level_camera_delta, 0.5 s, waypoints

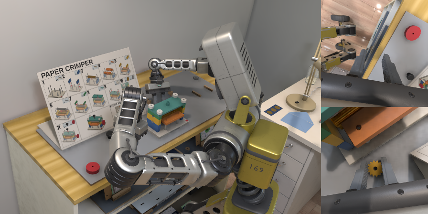R 100 989 1444, 19 87 -46, -92 0 -39, 27. L -22 847 982, 0 100 0, -83 0 56, 33. Base. Camera 1016, 6 56 82, 99 -10 0

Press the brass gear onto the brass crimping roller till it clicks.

R510436500495486516473 L500500500 B500500500
